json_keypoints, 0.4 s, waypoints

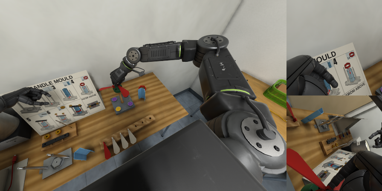R 524 -80 242, 34 12 -93, -25 97 3, 0, tips 12 32 104, 14 46 106, 6 37 55, -9 34 49, -18 34 45. L 536 242 293, -6 -57 -82, -98 21 -7, 16, tips 13 -19 105, 13 -60 106, 5 -36 62, -9 -33 56, -18 -33 50. Base. Head -27 54. Camera 120 -34 652, 52 -27 -81, -46 -89 0
{"right": {"points": [483.0, -93.9, 354.0, 526.8, -89.4, 241.9, 521.7, -70.0, 242.5], "thumb": [12.4, 32.3, 104.1], "index": [13.6, 45.7, 105.8], "middle": [5.6, 37.1, 55.4], "ring": [-8.7, 34.4, 49.4], "little": [-18.2, 33.8, 45.0]}, "left": {"points": [543.7, 310.7, 391.3, 518.6, 246.0, 291.8, 554.0, 238.4, 294.4], "thumb": [13.1, -19.3, 104.7], "index": [12.8, -60.1, 105.6], "middle": [5.2, -36.3, 62.4], "ring": [-8.6, -33.4, 55.8], "little": [-18.4, -32.5, 50.4]}, "base": [0.0, 0.0, 0.000], "head": [-0.480, 0.935]}

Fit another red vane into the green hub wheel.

{"right": {"points": [480.5, -92.4, 346.9, 524.1, -87.7, 234.8, 519.1, -68.3, 235.5], "thumb": [13.3, 39.0, 101.9], "index": [15.4, 37.8, 103.2], "middle": [5.5, 37.1, 55.8], "ring": [-8.8, 34.6, 49.0], "little": [-17.8, 33.8, 45.1]}, "left": {"points": [543.6, 311.7, 391.1, 518.6, 247.0, 291.5, 553.8, 239.5, 294.1], "thumb": [13.7, -18.8, 104.7], "index": [12.4, -59.0, 105.6], "middle": [4.8, -36.2, 62.0], "ring": [-8.6, -33.4, 55.7], "little": [-18.2, -32.5, 50.5]}, "base": [0.0, 0.2, 0.000]}
